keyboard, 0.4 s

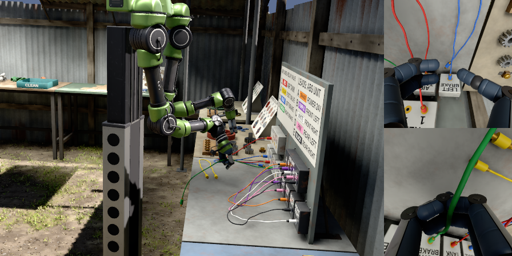R 213 687 1975, 19 97 14, -59 0 80, 0, tips 0 1 140, 12 -21 98, -12 -21 98. L 267 573 2244, 26 97 -2, 8 0 100, 24, tips 0 21 129, 12 -20 131, -12 -20 130. Base. Camera 766, 1 24 97, 100 -5 0

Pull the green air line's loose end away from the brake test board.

R> a32 r47 s27 i1 q7 l2
